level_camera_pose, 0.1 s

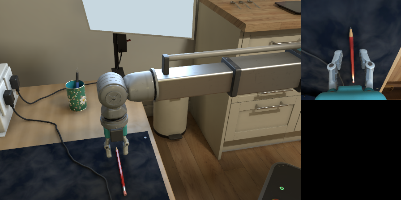R -90 539 584, 0 100 0, 97 0 23, 32. Camera 1329, 0 54 84, 100 0 0
R478635396500600500597500523032

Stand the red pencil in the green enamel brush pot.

R478639396
